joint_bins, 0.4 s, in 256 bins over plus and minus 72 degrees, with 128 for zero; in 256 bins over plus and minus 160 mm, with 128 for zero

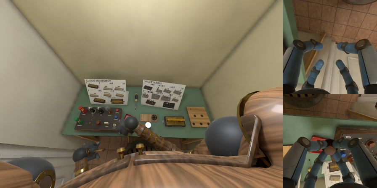R joints -41 -15 -11 131 -2 -98 10, 319 86 169, 19 25 -95, 74 60 30, 27, tips 0 -24 178, 23 0 178, 0 23 178, -23 -1 178. L joints 4 -47 15 129 4 -72 28, 213 391 35, 15 16 -98, -72 -66 -22, 59, tips 0 40 179, 39 0 179, 0 -39 179, -39 0 179. Torso joints 560. Base. Camera 99 -12 991, 53 -10 -84, -19 -98 0

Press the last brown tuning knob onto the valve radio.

127 150 121 107 130 129 139 16 128 128 128 128 128 128 128 128 128 128 129 128 128 128 128 128 128 128 128 78 128 128 128 128 128 128 128 128 128 128 128 128 128 128 128 128
